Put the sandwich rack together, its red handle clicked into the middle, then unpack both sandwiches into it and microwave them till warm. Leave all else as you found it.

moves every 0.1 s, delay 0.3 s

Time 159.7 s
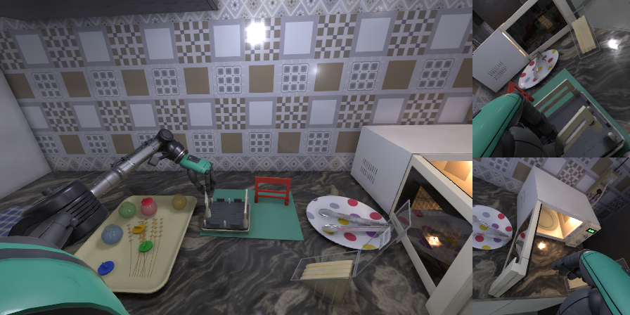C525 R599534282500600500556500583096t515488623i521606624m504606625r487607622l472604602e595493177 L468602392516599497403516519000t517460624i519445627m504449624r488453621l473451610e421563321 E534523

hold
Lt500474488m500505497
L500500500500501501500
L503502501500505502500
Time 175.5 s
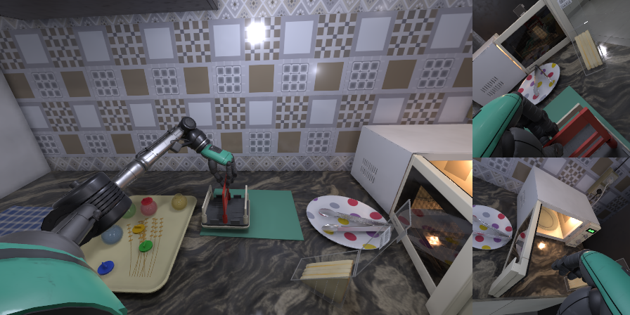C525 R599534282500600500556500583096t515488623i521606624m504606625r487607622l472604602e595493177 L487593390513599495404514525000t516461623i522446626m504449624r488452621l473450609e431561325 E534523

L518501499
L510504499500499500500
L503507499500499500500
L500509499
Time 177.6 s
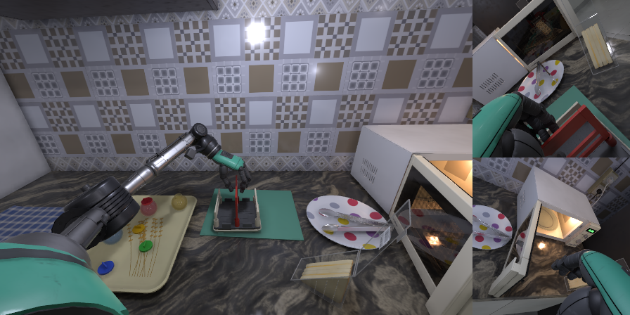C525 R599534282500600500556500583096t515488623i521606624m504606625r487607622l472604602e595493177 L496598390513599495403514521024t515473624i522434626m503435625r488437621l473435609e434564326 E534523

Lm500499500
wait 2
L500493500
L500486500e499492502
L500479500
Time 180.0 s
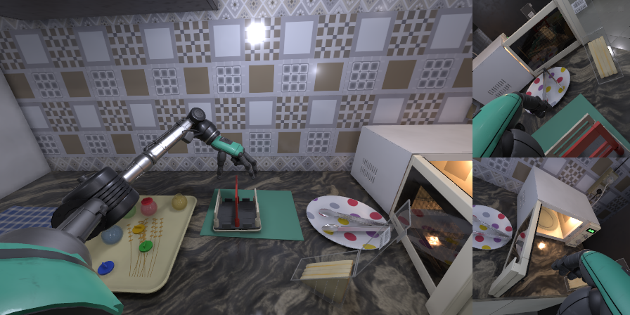C525 R599534282500600500556500583096t515488623i521606624m504606625r487607622l472604602e595493177 L496586390513599495403514521096t515512623i524394624m506395625r490461569l478461562e434559327 E534523

L518499479500490502500t500495501i500505501m500505500
L526499470499486502500t500495501m500501500
L530499465499484501500t500490502i500505501m500503500r500500498l500499498
L532500464499483501500t500499500i500501500m500501500r499500500l500499500e479498491
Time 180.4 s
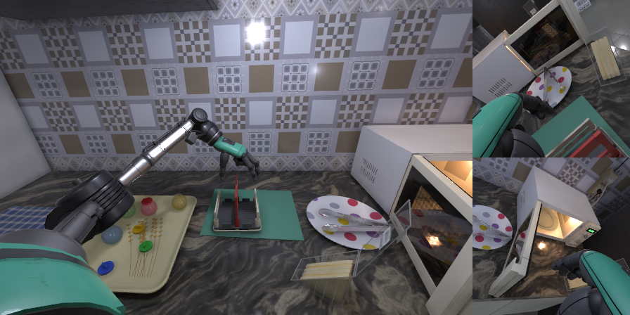C525 R599534282500600500556500583096t515488623i521606624m504606625r487607622l472604602e595493177 L499586387512599496402513516095t515508624i524399625m506399625r490460566l479461560e432560326 E534523

L532500464499482502500l500500501
L532499464499483502500t500504499i500498499r500500501
L532499464499483502500
L532499465499482502500i500499500
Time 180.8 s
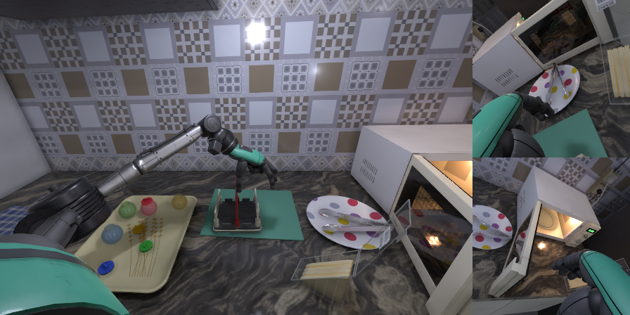C525 R599534282500600500556500583096t515488623i521606624m504606625r487607622l472604602e595493177 L512586372510599498401510492086t515503625i524402626m506401625r490460566l479460559e423562322 E534523

L532500465499482502500
L532500465499483502500
L532502465499483502500
L531504466500482502500
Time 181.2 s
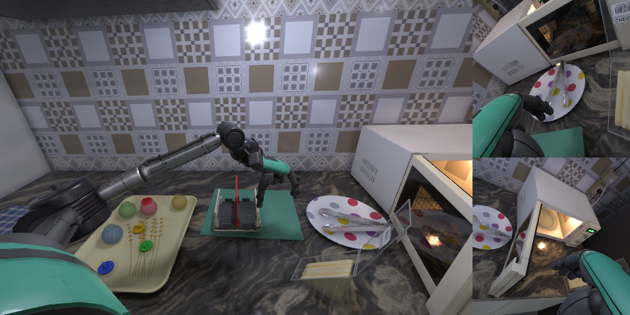C525 R599534282500600500556500583096t515488623i521606624m504606625r487607622l472604602e595493177 L527586356506600500407506463090t515505624i524400625m506401625r490460566l479461560e425562323 E534523

L530508466500482502500
L530513467499483502500
L529517468499483502500
L528521469500483503500
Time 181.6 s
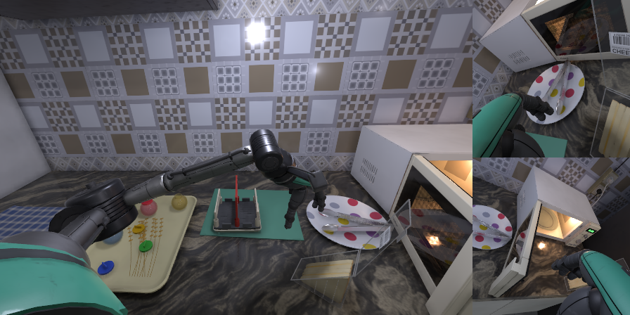C525 R599534282500600500556500583096t515488623i521606624m504606625r487607622l472604602e595493177 L539587343504600500418504443090t515505624i524400626m506401625r490460566l479461560e434564326 E534523

L525520473500485502500
L519515479500488501500
L511509487500492501500
L504504495e509499499
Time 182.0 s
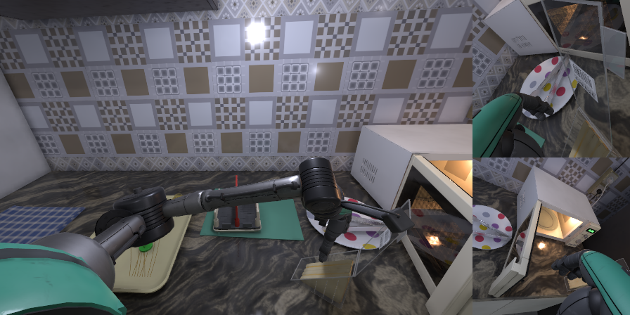C525 R599534282500600500556500583096t515488623i521606624m504606625r487607622l472604602e595493177 L552595329501600500435501424090t515505624i524401626m506401625r490460566l479461560e452570327 E534523

Le501497501
hold
L500500500
L500503502
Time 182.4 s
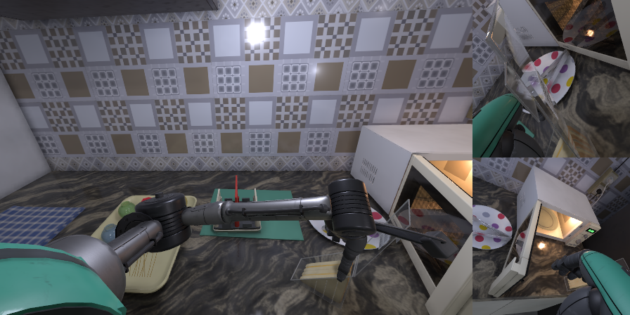C525 R599534282500600500556500583096t515488623i521606624m504606625r487607622l472604602e595493177 L556598325500600500443500418090t515505624i524401626m506401625r490460566l479461560e461573326 E534523

L498509504
L497516505
L498521503499501500500
L499523501
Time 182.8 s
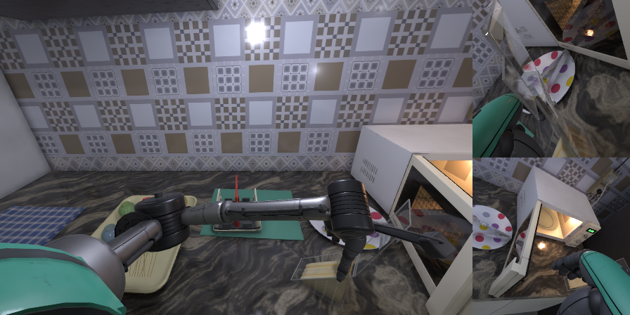C525 R599534282500600500556500583096t515488623i521606624m504606625r487607622l472604602e595493177 L556599326500600500443500418090t515505624i524401626m506401625r490460566l479461560e461572326 E534523

L500522500
L500519499
L500515499
L500510500
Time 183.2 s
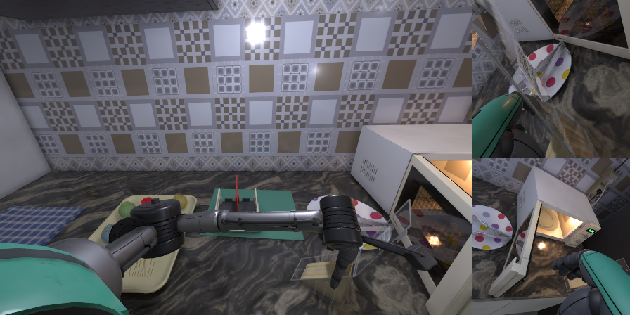C525 R599534282500600500556500583096t515488623i521606624m504606625r487607622l472604602e595493177 L555608327500600499442499419090t515505624i524401626m506401625r490460566l479461560e458575325 E534523

hold
hold
Lt500497500i500502500m500503500
Lt500495500i500504500m500505500
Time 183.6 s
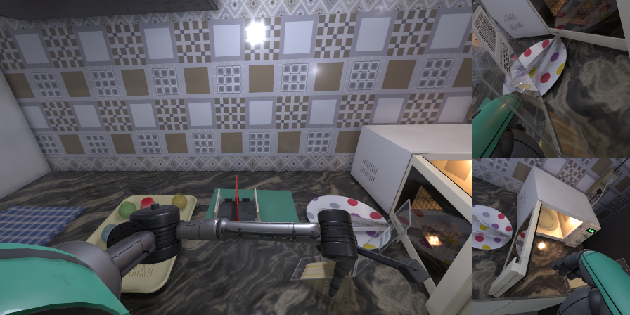C525 R599534282500600500556500583096t515488623i521606624m504606625r487607622l472604602e595493177 L555614327500600499442499419090t515505624i524401626m506401625r490460566l479461560e457578323 E534523

Li500504500m500505500
Lt500496500i500504500m500505500
Lt500496500i500504500m500505500
Lt500496500i500504500m500505500
Lt500496500i500504500m501500500
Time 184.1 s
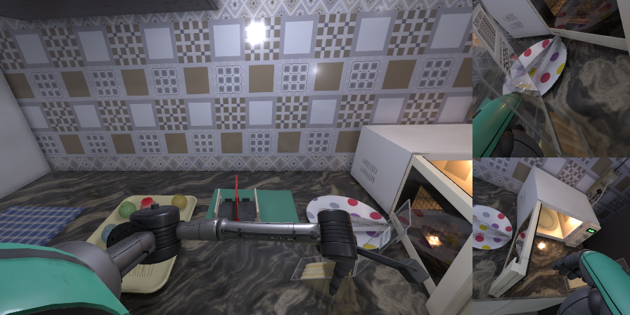C525 R599534282500600500556500583096t515488623i521606624m504606625r487607622l472604602e595493177 L555614327500600499442499419081t515501625i524404626m506405625r490460566l479461560e457578323 E534523

Lt500496500i500504500m500499500
Lt500501500i500504500
Lt500496500i500501500m500503500l500500499
Lt500487500i500505500m500507499r500500497l500500498
Lt501478499i499508500m500510499l501500497
Lt501479499i499509500m500510499r500500497
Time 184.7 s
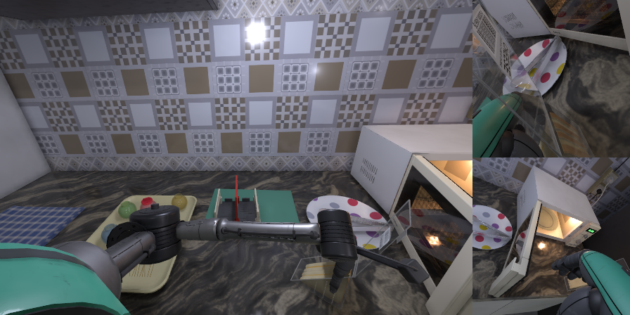C525 R599534282500600500556500583096t515488623i521606624m504606625r487607622l472604602e595493177 L555614327500600499442499419073t515497624i524410625m506408625r490460566l479461560e457578323 E534523

Lt501478499i499511500m500512499r500500497l501499497
Lr500500497
Lr500500497l500500498
Lr500500497l500500498
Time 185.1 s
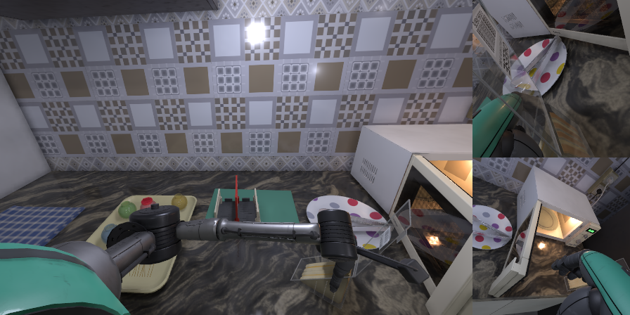C525 R599534282500600500556500583096t515488623i521606624m504606625r487607622l472604602e595493177 L555614327500600499442499419069t515494624i524411625m506410625r490460563l479461557e457578323 E534523

hold
Lr500499497l500499498
L499498500500500499500
L496494502498500496500
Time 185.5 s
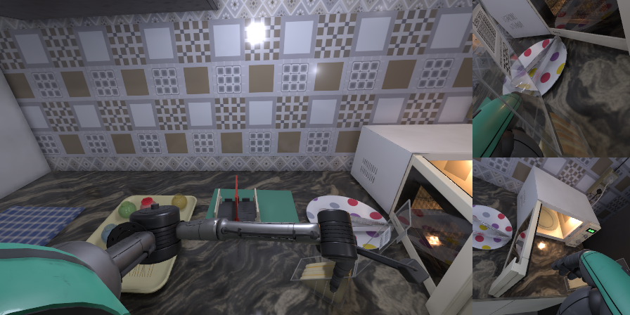C525 R599534282500600500556500583096t515488623i521606624m504606625r487607622l472604602e595493177 L555614327500600499442499419069t515495625i524411625m506411625r490460559l479460554e457578323 E534523

L493490505495500493500r499499499l500499499
L491489506493500491500e476496501
L491488507493499490500e474495501
L491488507493500489500r500499499
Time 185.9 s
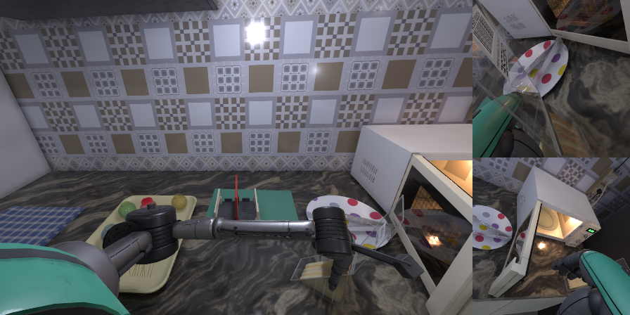C525 R599534282500600500556500583096t515488623i521606624m504606625r487607622l472604602e595493177 L554613327504600497442500419069t515495625i524411625m506411625r490459557l479459552e455578324 E534523

L490489506492500490500
L490489507492500491500
L491491507493500491500
L492493506495500492500
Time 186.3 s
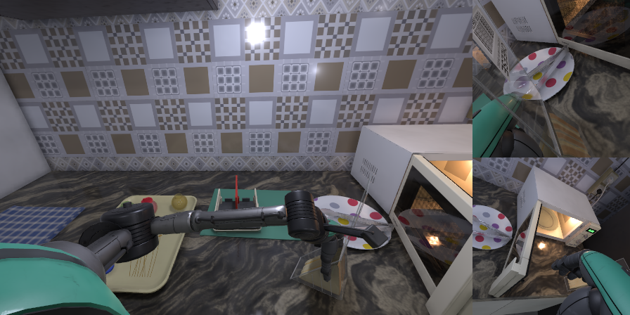C525 R599534282500600500556500583096t515488623i521606624m504606625r487607622l472604602e595493177 L551608330518597487442500419069t515495625i524411625m506411625r490458556l478458552e445577323 E534523

L493495504496500494500
L495496503497500496500
L496496503497500496500
L495496504497500496500
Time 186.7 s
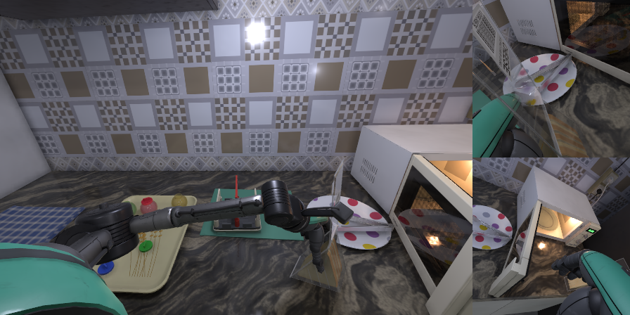C525 R599534282500600500556500583096t515488623i521606624m504606625r487607622l472604602e595493177 L548604332530593478442500419069t515495625i524411625m506411625r490458556l478458551e435575322 E534523

L495496504497500496500
L495497503497500496500
L496497503497500496500
L497498502
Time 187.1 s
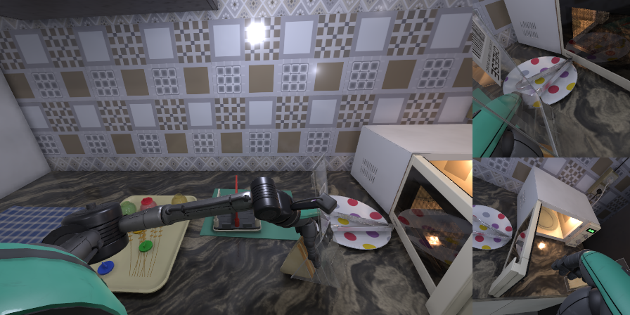C525 R599534282500600500556500583096t515488623i521606624m504606625r487607622l472604602e595493177 L546603333536590474442500419069t515495625i524411625m506411625r490458556l478458551e430574321 E534523

hold
hold
hold
E492507
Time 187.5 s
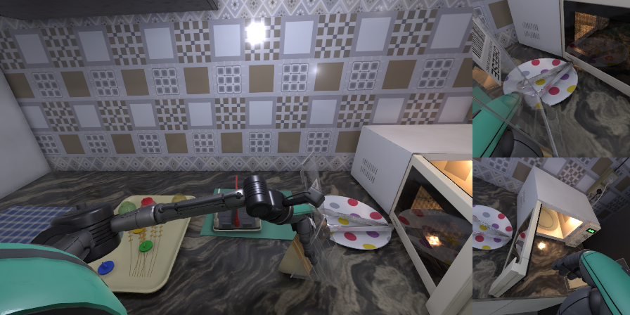C525 R599534282500600500556500583096t515488623i521606624m504606625r487607622l472604602e595493177 L545602334539587472442500419069t515495625i524411625m506411625r490458556l478458551e427573320 E534523

E468525
E437549
E414566
E410569
E430554
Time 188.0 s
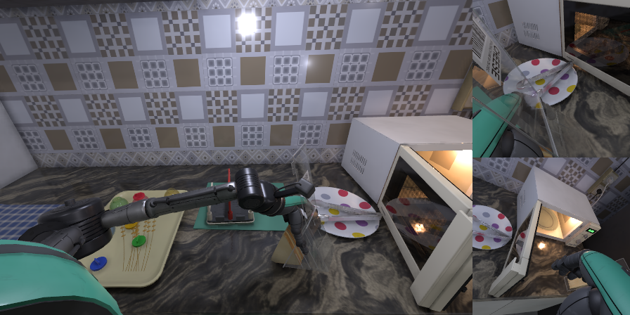C528 R595533289500600500550500586096t515488623i521606624m504606625r487607622l472604602e598492183 L537601337541587474447500415069t515495625i524411625m506411625r490458556l478458551e421572315 E530526

hold
hold
hold
hold
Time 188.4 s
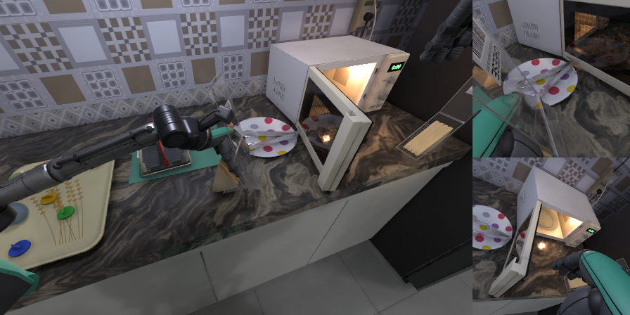C544 R569527319500600500518500598096t515488623i521606624m504606625r487607622l472604602e607486220 L498595344547587490479500402069t515495625i524411625m506411625r490458556l478458551e396566284 E511541

hold
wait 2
L506503499501500505500
L512506498502500511500
L515508497502500513500
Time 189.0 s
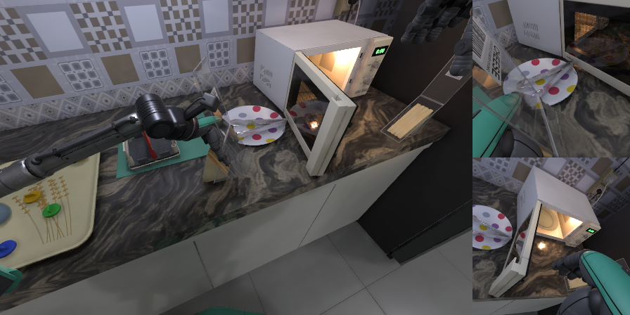C546 R566526321500600500515500599096t515488623i521606624m504606625r487607622l472604602e608486224 L494594344548587491483500402069t515495625i524411625m506411625r490458556l478458551e394566280 E508543

L515509497502500514500
L515510497503500514500
L514510497503500514500
L513510497503500514500
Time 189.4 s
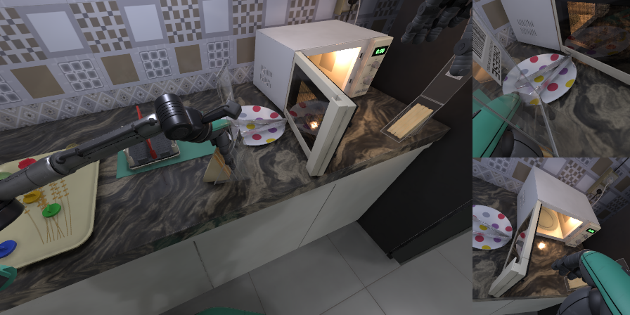C546 R566526321500600500515500599096t515488623i521606624m504606625r487607622l472604602e608486224 L499597343535594493483499402069t515495625i524411625m506411625r490458556l478458551e400568285 E508543

L512510498503500513500
L511510498502500511500
L509509498502500510500
L506508498502500508500
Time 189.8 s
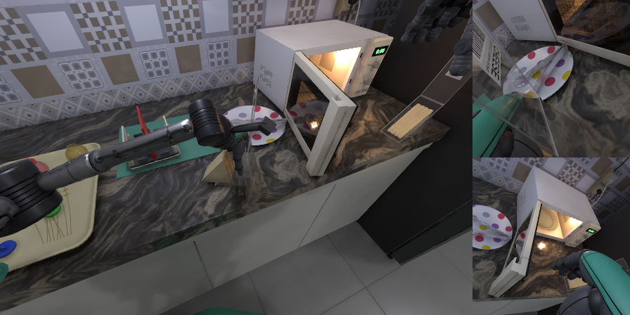C546 R566526321500600500515500599096t515488623i521606624m504606625r487607622l472604602e608486224 L504602343515599497483500401069t515495625i524411625m506411625r490458556l478458551e411570292 E508543

L504505499501500506500e509497506
L502502500
hold
L500500500
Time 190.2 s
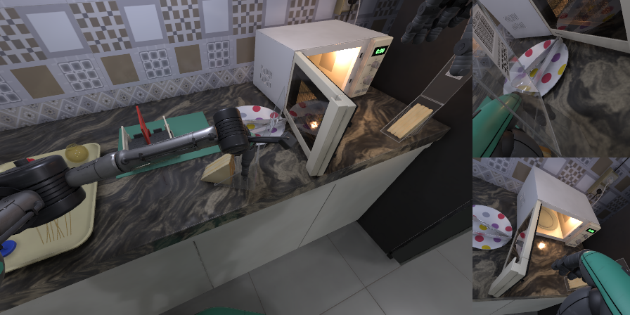C546 R566526321500600500515500599096t515488623i521606624m504606625r487607622l472604602e607486224 L506606342501600500483500401069t515495625i524411625m506411625r490458556l478458551e419571296 E508543

hold
Lt501484499i500508500m499508499
Lt500495500i500503500m500503500
Lt500501500i500499500m500499500
Lt500501500i500498500
Lt500501500i500498500m500498500
Lt500502500i500498500m500498500
Lt500506500i500495500m500494500r500501501l500501501
Lt500508500i500492500m500492500r500503503l500502504
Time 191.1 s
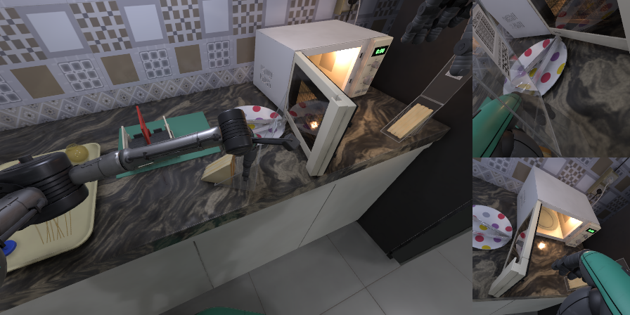C546 R566526321500600500515500599096t515488623i521606624m504606625r487607622l472604602e608486224 L507606342500600500483500401074t515497624i524409625m506409625r490458556l478458551e420570297 E508543

Li500494500m500494500r500501506l500501503
Lr500501505l501502503
Ll501502503
Lr500500502
Lr500500502
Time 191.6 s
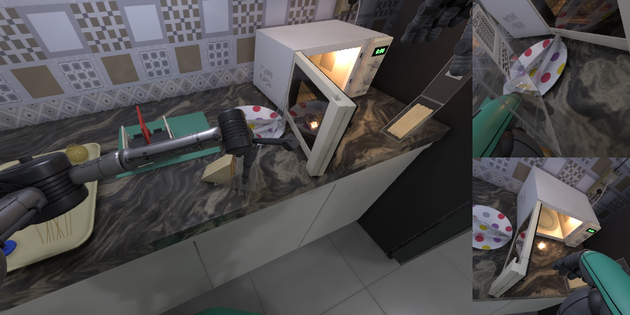C546 R566526321500600500515500599096t515488623i521606624m504606625r487607622l472604602e608486224 L507606342500600500483500401089t515505624i524401625m506401625r490460561l478460555e420570297 E508543

Lr500500502l501500501
Lr500500502l500499501
L500498500t500497500i500503500m500503500r500500502l500499502
L500489499t500493501i500503501l500499501
L500478499t500498500i500502500m500502500l500500501
L500469500500501500500t500494501i500503500m500503500
L500466500499503501500t500500499i500500499
